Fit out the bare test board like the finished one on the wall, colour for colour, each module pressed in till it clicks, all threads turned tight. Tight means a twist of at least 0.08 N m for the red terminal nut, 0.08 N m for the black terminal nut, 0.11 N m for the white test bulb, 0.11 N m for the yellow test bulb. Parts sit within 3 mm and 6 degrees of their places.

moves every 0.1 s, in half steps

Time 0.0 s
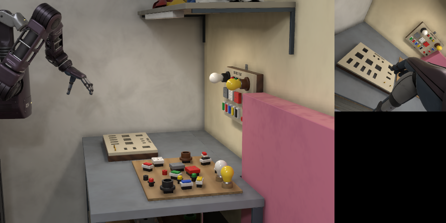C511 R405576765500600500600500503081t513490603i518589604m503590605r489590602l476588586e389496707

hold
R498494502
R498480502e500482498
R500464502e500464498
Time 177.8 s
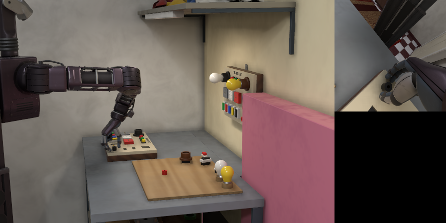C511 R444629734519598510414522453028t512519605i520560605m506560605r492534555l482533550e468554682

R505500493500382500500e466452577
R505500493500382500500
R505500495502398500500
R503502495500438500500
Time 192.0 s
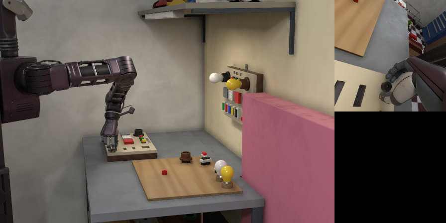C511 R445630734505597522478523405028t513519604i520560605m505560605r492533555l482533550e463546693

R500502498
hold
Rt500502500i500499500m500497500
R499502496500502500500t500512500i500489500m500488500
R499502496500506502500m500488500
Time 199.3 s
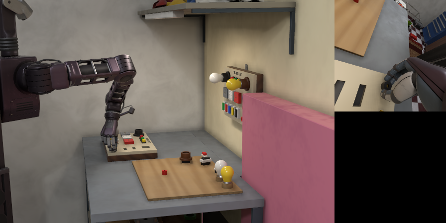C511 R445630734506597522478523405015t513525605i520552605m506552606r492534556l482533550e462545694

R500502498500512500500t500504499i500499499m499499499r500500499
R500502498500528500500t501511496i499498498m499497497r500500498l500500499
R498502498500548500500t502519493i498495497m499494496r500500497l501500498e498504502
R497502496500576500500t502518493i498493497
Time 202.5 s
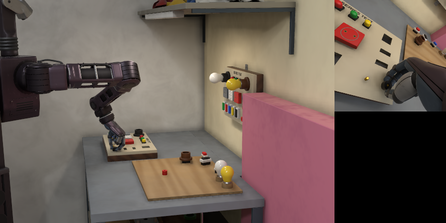C511 R445630735478597502597523489009t506529603i521550605m504550605r491536547l482535543e467550685

Rt500498500i500502500m500503500e489486524
R502502498500500500500t501496500i500504500m500505500
R502502498t504489500i500511500m500511500r500500501l500500501
Rt507485501i500515500m500512500r500497503l500500503
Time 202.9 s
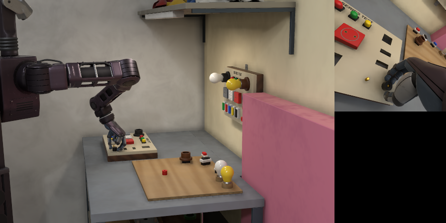C511 R445630735478597503597522489024t507521603i520556604m504558604r491536547l482535543e466548686

Rt506488501i500516500m501509500r500498505l500499503
Rt504495501i499514500m501506501r500499503l501498504
Ri499511501m501504501r500500502l500499503
Rm501504501r500500502
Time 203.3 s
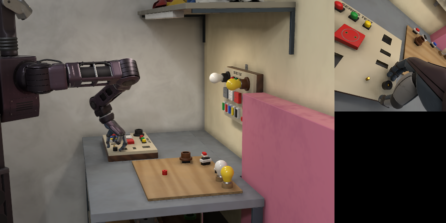C511 R445630735478598503597522489040t512513604i519567604m505565605r491534552l482533548e466548686

R503494495m501503501l500500501
R505470493r500500502l501500501e488452518
R524456485500502498500i501500500m500499500r500500502e486422516
R550458469499502494500t501500500i501494500e495424493
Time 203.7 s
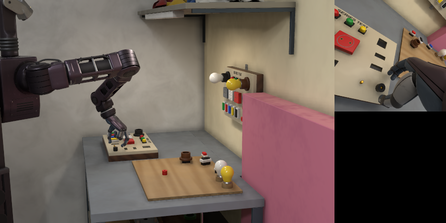C511 R448623733479598503597521488043t512513604i520571605m506567606r491534554l482533549e466540686

R577472455499504494500i501493500m499498499r500500502l500500501e508452467
R591490445499504496500i500495500r500500501e517478447
R595498445499504496500m500499500e520500441
R596500447499502494500e518508441
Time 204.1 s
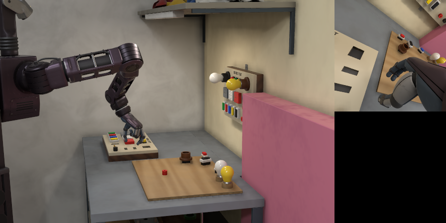C511 R467621723482598503597518485040t513513604i520565605m505565605r491534555l482533550e470534673

R592502447497502492500l501499500e513504448
R592502447499504492500e508500455
R594500447499504494500e509512446
R596500447499504494500e508522442
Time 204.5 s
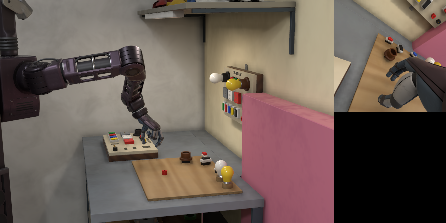C511 R486621712487599502598513483039t513513604i520565605m505565605r492534555l482533550e473536659

R596502447499504494500e507530445
R594502447499502494500e503530451
R594502447499502492500e500524458
R594502447499504492500e500524470
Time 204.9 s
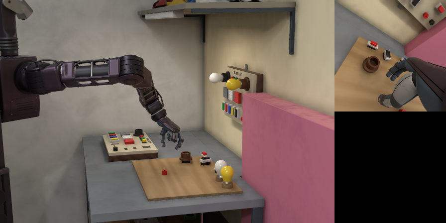C511 R506621702491600501598509481039t513513604i520565605m505565605r492534555l482533550e474542647

R594502449499504494500e498522472
R594502447499504494500e499522480
R594502447499504494500e499514490
R594502447499504492500e500508498
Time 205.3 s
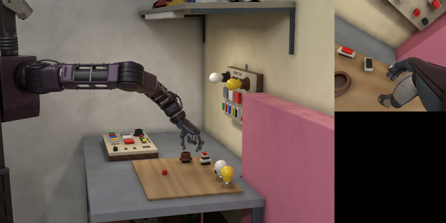C511 R525620691495600500597505478039t513513604i520565605m505565605r492534555l482533550e473547642

R594504449e501508510
R592508451499502494500e501514520
R581514457499504494500e502514526
R564522467499504494500
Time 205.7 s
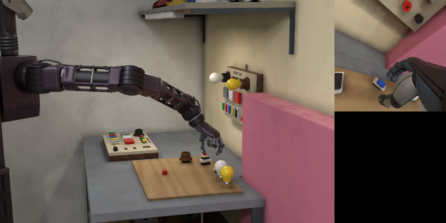C511 R543622681499600500597501476039t513513604i520565605m505565605r492534555l482533550e474551645

R542522480
R521514491
R508506497502500498500
hold
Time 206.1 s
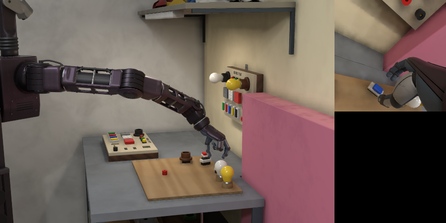C511 R546624679500600500597500475039t513513604i520565605m505565605r492534555l482533550e474554648

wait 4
R504504499
hold
hold
R504504499
hold
R504506499t500505500i500495500m500495500
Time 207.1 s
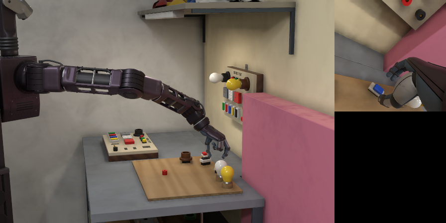C511 R546624680501600500597499475039t513513604i520565605m505565605r492534555l482533550e474554648

R506518497
R506532499500500502500i500495500m500495500
R506540499t500503500i500495500m500495500
R506540499t500503500i500496500m500495500
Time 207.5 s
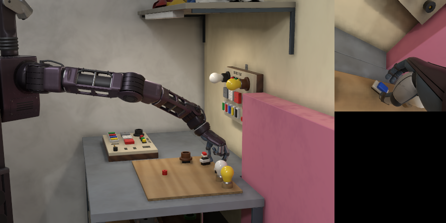C511 R547630680500600500597500475027t513519604i520558605m505558605r492534555l482533550e473557651

R506532497t500503500i500496500m500495500
R506522497t500503500i500495500m500495500
R506514499t500504500m500495500
Ri500495500m500495500
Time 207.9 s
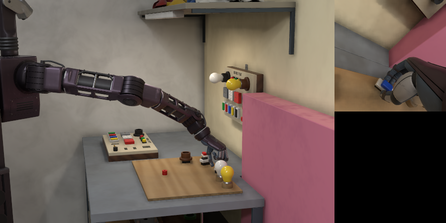C511 R547633680500600500597500475017t513523604i520553605m505552605r492534555l482533550e473561653

Rt500504500i500495500m500495500
Rt500504500i500495500m500495500
R504504497t500504500i500495500m500501500
Rt500501500i500499500m500498499
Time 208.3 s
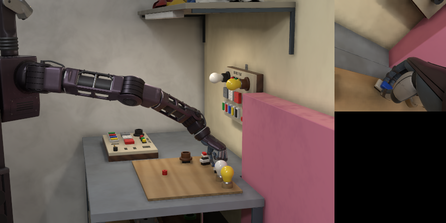C511 R547633680500600500597500475012t513525605i521549606m506550606r492534555l482533550e473561653

Rt500506499i499498499m500496498r500500499l500500499
Rt500510497i498495498m499493497r500500497l500500498
hold
Rt501511497i499494498m499493498l501500498
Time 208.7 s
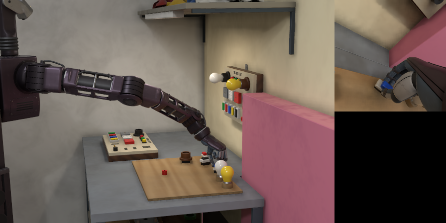C511 R547633680500600500597500475010t513526604i519549605m505548605r492534553l482533548e473561653

R504500497r500500498l501501498
R504494497r500500498
R504480499r500500498l500500498
R502458502
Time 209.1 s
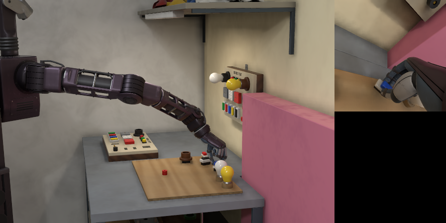C511 R547630680500600500597500475010t513526605i520548605m505547606r492533551l482533546e473559652

R487440512500496500500r500500498l500500498
R465432527500492500500
R443446544500490500500e501444464
R427472556500488502500t500511497r500501498l500501499e498458482
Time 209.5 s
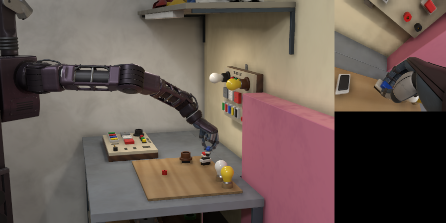C511 R538618687500600500598499481010t513525605i520548605m505547606r492533549l482533544e474549644

R418494564500486502500e499472496
R414502568500486502500
R412502568500486502500
R414504568500486502500
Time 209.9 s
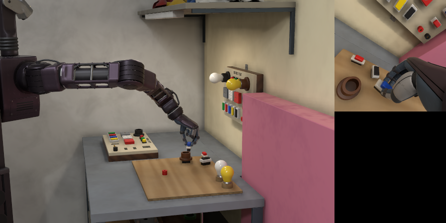C511 R520617701500600500600500491010t513526605i520548605m505547606r492534548l482534543e474546644

R412504568500486500500r500501500l500501499e503490538
R414504566500488500500e502490546
R414502566500486502500e501492554
R414502566500486502500e500494557
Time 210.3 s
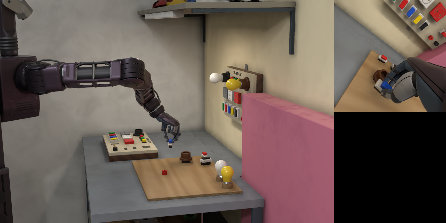C511 R502617716500600499600500500010t513526605i520548605m505547606r492535548l482535543e474545651

R412500568500486502500r499501499e497490567
R414504566500488502500e494492573
R414502566500486500500e489486582
R412502566502486500500e482474591
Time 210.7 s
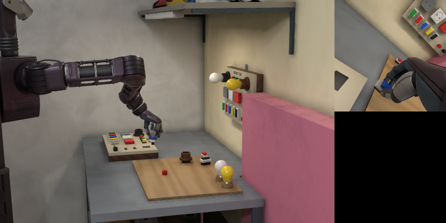C511 R484617730500600499599500510010t513526605i520548605m505547606r491536547l482535542e473543664

R414502566502486502500e473466601
R418502562500488502500e469478597
R431506554500490500500e469494585
R449522537500492500500
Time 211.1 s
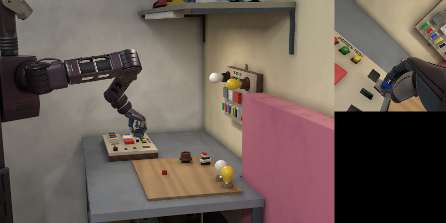C511 R468618743500600500598500518010t513526605i520548605m505547606r491536547l482535542e468539681

R470524520
R489514506500498502500
R498504498
hold
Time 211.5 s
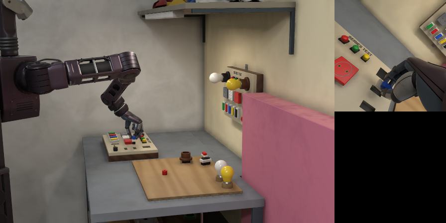C511 R465621745499600500598501519010t513526605i520548605m505547606r491536547l482535542e467542685

hold
R502502498
R502504498
R504514499496496499500
R506526501490494497500
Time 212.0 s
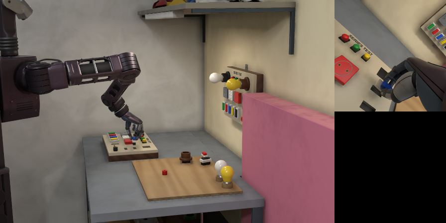C511 R466622745500600497598501521010t513526605i520548605m505547606r491536547l482535542e467542685

R504528501490496497500
R502522500494498497500
R502512498
R500508498
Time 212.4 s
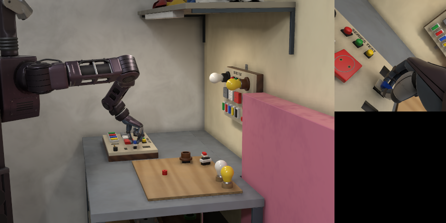C511 R466626745502600493597500522010t513526605i520548605m505547606r491536547l482535542e465545688

hold
R498504500
R500506498506500503500
R501506494515500504500
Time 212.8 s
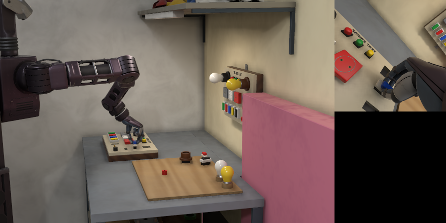C511 R466627745501600496597500522010t512525604i520548605m505547606r491536547l482535542e466545688

R501510492
R501512496
hold
hold
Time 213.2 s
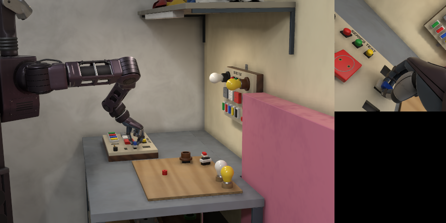C511 R466627745500600499597500522009t512526604i520548605m505547606r491536547l482535542e467546686

hold
R499516496
R497526494
R497532494e491514519
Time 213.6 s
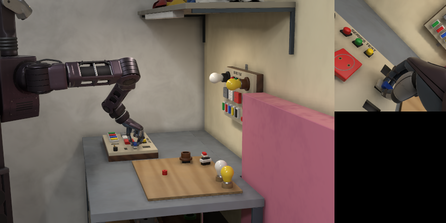C511 R466628745501600500598499522009t512526604i520548605m505547605r491536547l482535542e467547686

R495538495500500502500e489520522
R495544493e489522522
R495550491
Rt502508498i500497499m500496499
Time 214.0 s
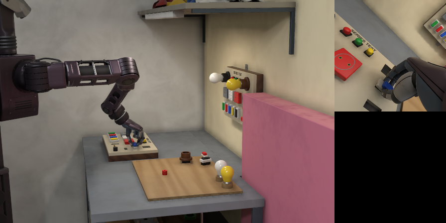C511 R466629744502600502598498522010t511525604i520548605m505548604r491536547l482535542e466547686

R506506503500500500500r500500501l501499501
R506506503
Rm500495499r500499502l500499502
hold
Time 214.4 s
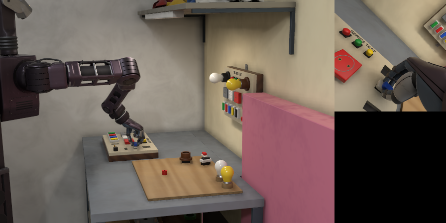C511 R467628745502600502598498522010t511525604i520547605m505547605r491535548l482534544e467547686

hold
R500510498499500504500
R498510498497500506500
R496516499497500505500
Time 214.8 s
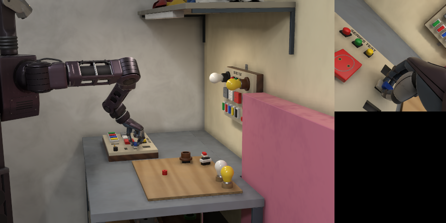C511 R466628745499600500598500522010t511525604i520548605m505547605r491535549l481534545e467547685

R495524497
R493530495498500502500
R493534493
R493538493
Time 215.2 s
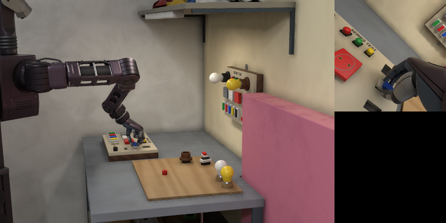C511 R466629745500600501598500522011t511525604i520548605m505548604r491535549l481534545e467548686

R493540493
R493542493
R495544493
R493544493
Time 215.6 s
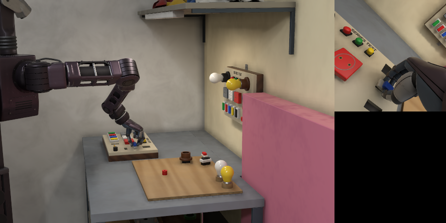C511 R466629745500600501598499522012t511524604i520549605m505548603r491535549l481534545e467548686

hold
R493544491
hold
R495534493
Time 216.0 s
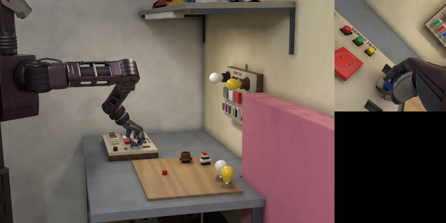C511 R466630745501600501598499522013t511523605i520549605m505548601r491535549l481534545e467549686

R497526494e489506522
R497520496
R499516496
R497516496
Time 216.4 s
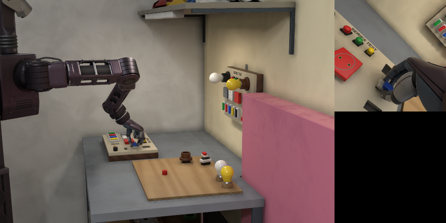C511 R466629745500600500598500522013t511522605i520548605m505547603r491535549l481534545e466547686

R497516496
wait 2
R500514498t502510498i499497499m500498501r500500501l501500501
R502512498t501505499i499503500m500504502r500499503l501499502
Rt501499499i500509500m500511502r500500503l501498503
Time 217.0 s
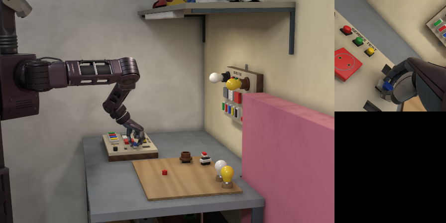C511 R466629745499600499598501522015t511522605i520550605m505548603r491534551l482533546e466547686

R500506498t501497500i500511500m500513502r500500502l500499504
R497486496t501496500m500512502r500500502
R493464495502502498500t501497500m500505501
R493470493m500501500r500500502
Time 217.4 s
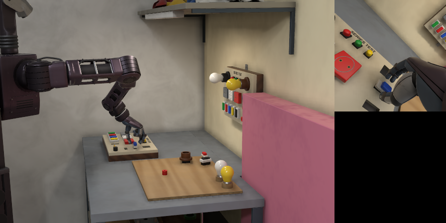C511 R465625745500600500598500521030t513519604i520560605m505561606r491534553l482533549e467545686

R497488496l501500501
hold
Rr500500501
Rt500505500i500495500m500495500
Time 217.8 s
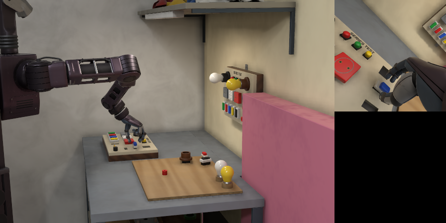C511 R465625745500600500598500521030t513518604i520560605m505560605r491534555l482533550e467544685

R501500496
R502500498i500495500m500495500
R502500498t500504500i500495500m500495500
Ri500495500m500495500
